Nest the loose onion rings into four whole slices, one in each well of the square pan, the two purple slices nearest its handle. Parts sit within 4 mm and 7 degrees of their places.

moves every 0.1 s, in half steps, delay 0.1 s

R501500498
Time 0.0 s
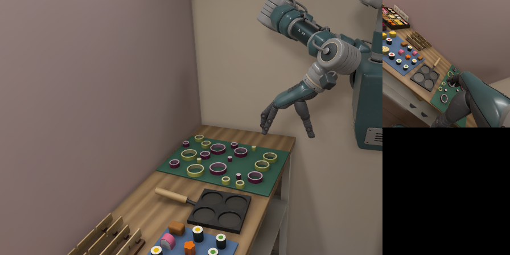C526 R554603437500600500408500538096t515488623i521606624m504606625r487607622l472604602e563536507

B500503500
B501510500
B502520500
B504530500
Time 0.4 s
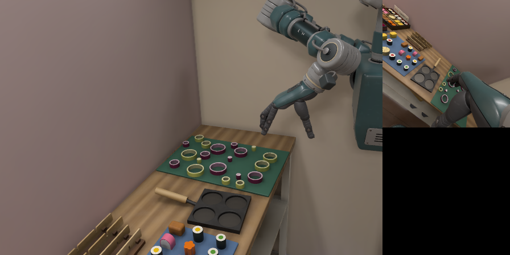C526 R553603436500600500408500538096t515488623i521606624m504606625r487607622l472604602e563536506

B505539500
B505546499
B505552499
B506556499
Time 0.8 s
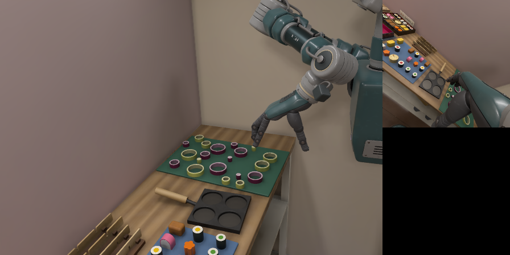C526 R544603420501600500408501538096t515488623i521606624m504606625r487607622l472604602e555536492

B507559500
B507560499
B506560499
B506557499
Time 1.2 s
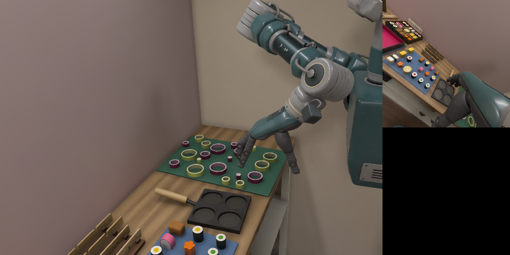C526 R532603397501600500408501538096t515488623i521606624m504606625r487607622l472604602e543536469

B506553500
B505548500
B504541499
B504533499
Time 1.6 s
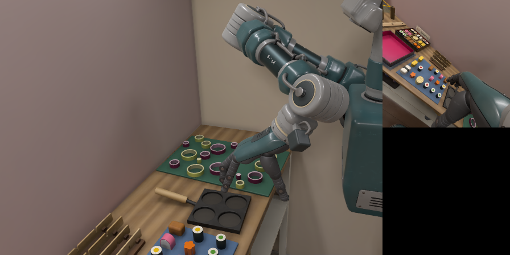C526 R521603376501600500408501538096t515488623i521606624m504606625r487607622l472604602e532536449

B503524500
B502515500
hold
hold
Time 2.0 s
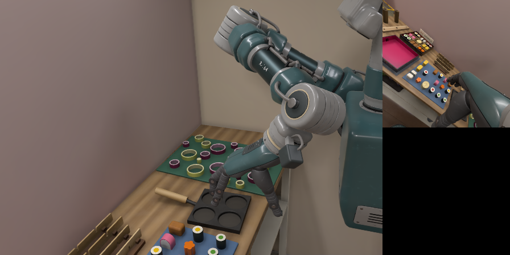C526 R516603368501600500408501539096t515488623i521606624m504606625r487607622l472604602e526536439

B500500500
Rm500498500
Ri498500500m500481499r500489501l500498501
Ri496500500m500456485r500458494l502476507
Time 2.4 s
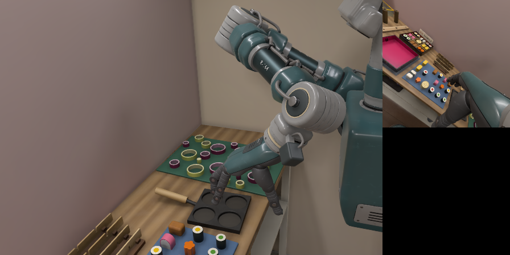C526 R516603369500600500408501539096t515488623i521606624m504605625r487607622l472604602e526536439

Ri495500500m502444462r502436467l506446496
Ri496500500m502457456r503447447l507438468
Rm502480467r502475452l504460454
Rl502486464
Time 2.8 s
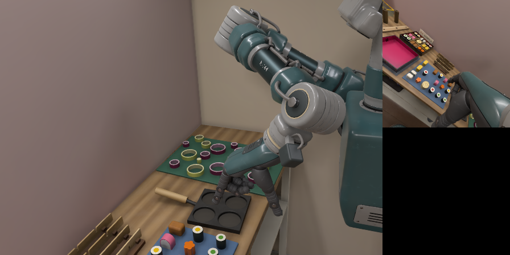C526 R516603369501600500408501539073t515488623i516605624m506546586r490540582l478542588e526536438

Rm500498493r500500493
Rm500500495r500500498l501500497
R501496498l501500498
R501486498r500500499l501500498e500488500
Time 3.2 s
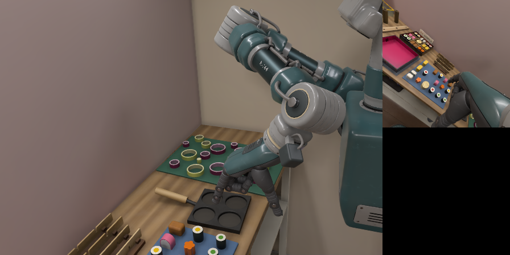C526 R516603369501600500408501539072t515488623i515605624m506543575r490540567l479538563e526536438

R501474498e500474500
R501462498l500500498e500464500
R503454500e500458503
R503446500e502454504
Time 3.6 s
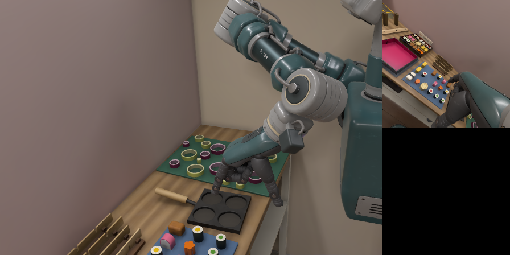C526 R516596369500600500408500539072t515488623i515605624m506544574r490540566l479538561e526531438

R501452498l500501499e502456501
R501460498e500460500
R501462498e500460500
R501460498e500460500
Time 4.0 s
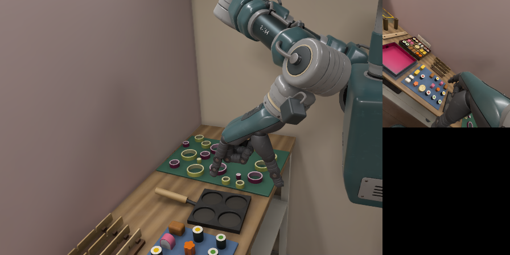C526 R516586369500600500408501539072t515488623i515605624m506544574r490540566l478539560e526522439

R501458498e500460500
R504458498e499460502
R504460498e499460502
R501460498e500460500
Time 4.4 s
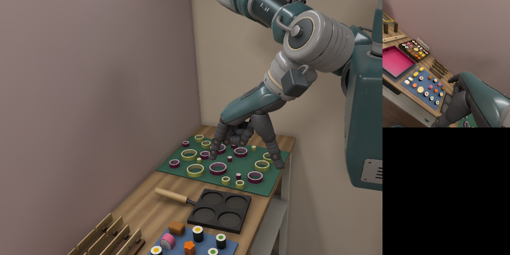C526 R516577369501600500408501539072t515488623i515605624m506544574r490540566l478539560e526512439

R501462498e499460502
R501460498e499460502
R501460498e499460502
R501466498e498462499
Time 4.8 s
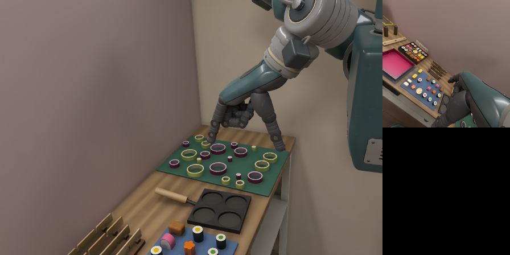C526 R516568369501600500408501539072t515488623i515605624m506544574r490540566l478539560e526503439

R504480498e497472498
R504492498
hold
hold
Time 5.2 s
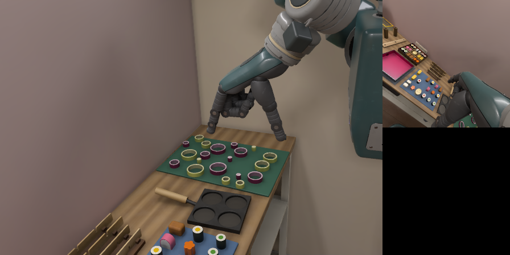C526 R516564369501600500408501539072t515488623i515605624m506544574r490540566l478539560e526497438

hold
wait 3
R502498494498498499500
R503498490495494497500e493514510
R504498488493492495500e488524513
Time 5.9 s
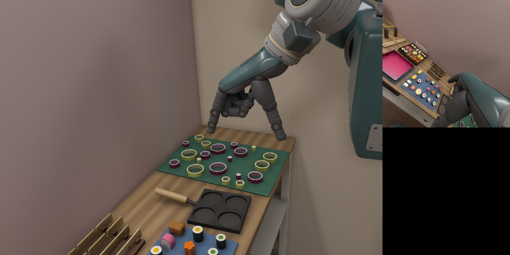C526 R516564368501600499408501538072t515488623i515605624m506544574r490540566l478539560e526498438

R504496488491490496500e487528518
R503494485489488495500e486532520
R504492484487486493500e485540521
R504492481485484494500e484548526
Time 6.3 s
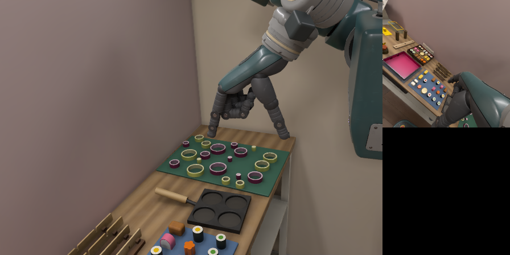C526 R517563365505600493405507531072t515488623i515605624m506544574r490540566l478539560e523503442

R501490481482482494500e485554528
R498486482479482495500e485560531
R497482483478480496500e485568531
R495480487475480497500e488576533
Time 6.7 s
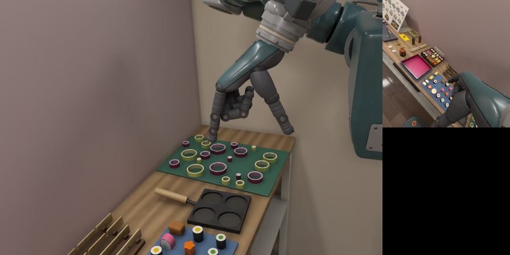C526 R517561361511598481402515517072t515488623i515605624m506544574r490540566l478539560e520515447

R489480492474482499500e492584536
R482478497473484500500e496592534
R479478502472486502500e501596533
R475480511470488503500
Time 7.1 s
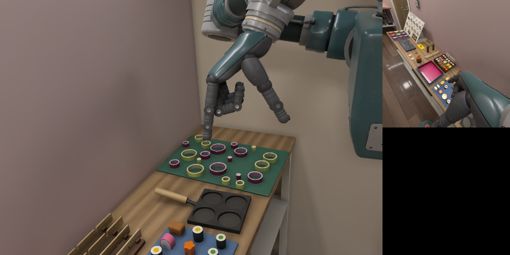C526 R515556359516592464401517499072t515488623i515605624m506544574r490540566l478539560e518532454

R469482519472490505500e516602533
R462486529473494507500e519620521
R456494537473498510500e531620522
R453502548475502511500e541612525
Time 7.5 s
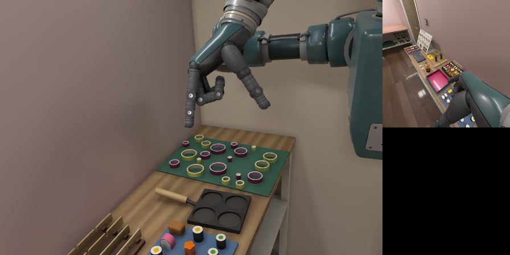C526 R507552363517583447401512489072t515488623i515605624m506544574r490540566l478539560e521554461

R454512558477506511500e551610522
R452522567482510512500e557608516
R452532577485514511500e568604512
R457544585490518510500e576598510
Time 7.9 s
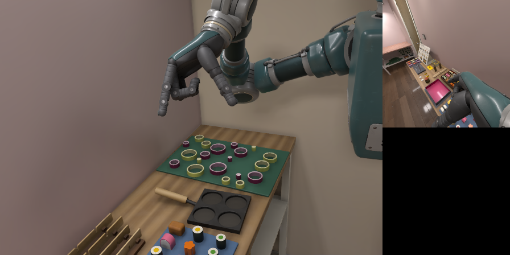C526 R496553375507574433400502491072t515488623i515605624m506544574r490540566l478539560e531578465

R462556591496520509500e581590507
R468566595500522507500e587584506
R478576600503522507500e594576503
R488582602509522504500e598568501
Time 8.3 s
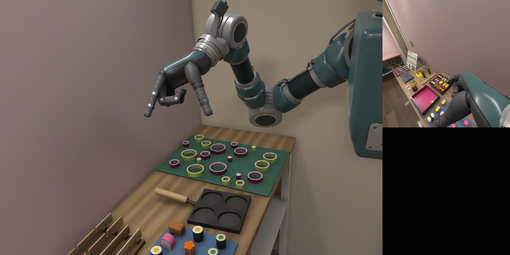C526 R487565395493570429400495505072t515488623i515605624m506544574r490540566l478539560e549598467

R500588603513524502500e598558497
R510592603517524500500e601550496
R521594601521522498500e601540493
R532590599523518495500e598530494
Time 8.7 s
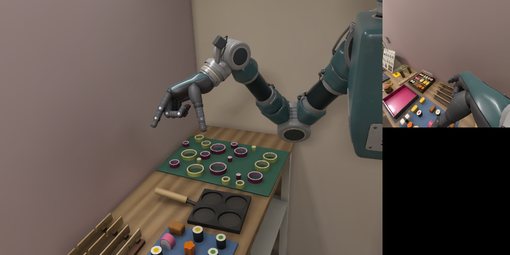C526 R485584419479575438403491522072t515488623i515605624m506544574r490540566l478539560e571612467

R540588595526516491500e595520494
R548584591529516491500e592514495
R554578586530514489500e590508495
R559570579528512488500e583502493
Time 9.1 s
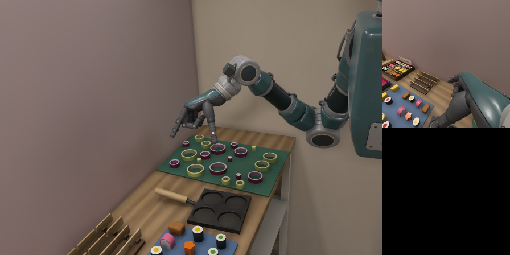C526 R494604442476586456406491533072t515488623i515605624m506544574r490540566l478539560e592617465

R561564573527508487500e578496494
R561556566528506485500e571492497
R560548560525504486500e564490497
R558540554522504486500e558488498
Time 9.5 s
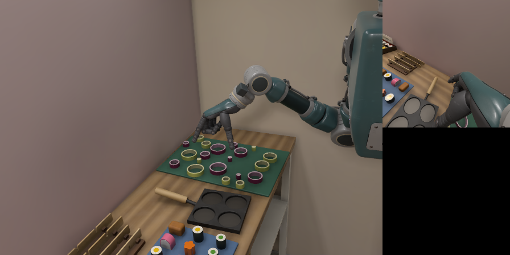C526 R507619460483595476408493537072t515488623i515605624m506544574r490540566l478539560e609617464

R554534548522502486500e551486497
R550526541521502488500e544486497
R543520533517502490500e538488498
R535516527514500490500e530490499
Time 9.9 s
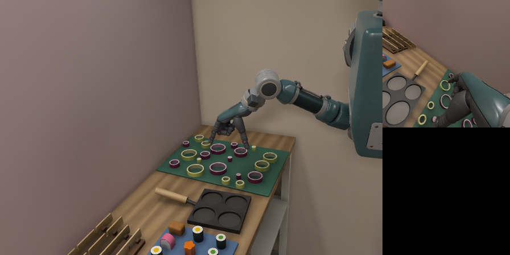C526 R519627472492599492408495538072t515488623i515605624m506544574r490540566l478539560e621614463

R526512521510500493500
R521508515507500493500
R514504508505500496500
hold
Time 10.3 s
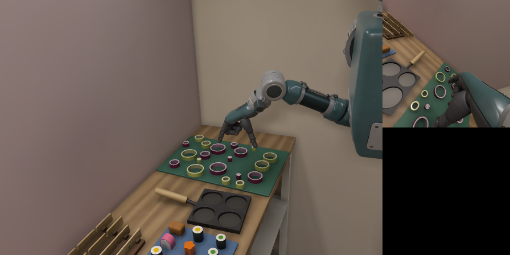C526 R525630477497600500408498538072t515488623i515605624m506544574r490540566l478539560e626612463

hold
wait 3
R501498496
hold
hold
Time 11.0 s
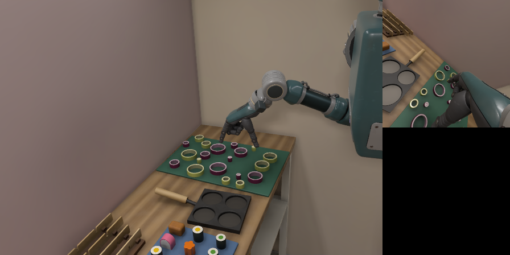C526 R526630478498600500408498538072t515488623i515605624m506544574r490540566l478539560e627612463

R501500498i500497501
R499506509t500506501i500489501
R495514524t500511501i500484501
R494524543t500512501i500486500
R492534556t500513500i500488500
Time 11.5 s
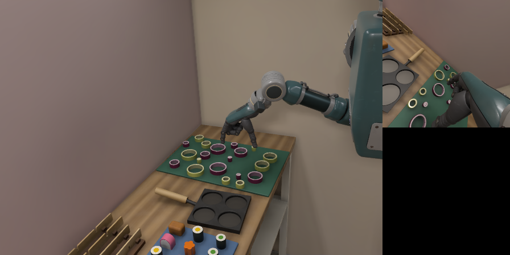C526 R526632480498600500408498538061t515493624i515595625m506544574r490540566l478539560e627611463

R490548569t500513500i500487500
R488558575503498500500t500513500i500487500
R490560572t500513500i500488500
R491554560t500511500i500488500
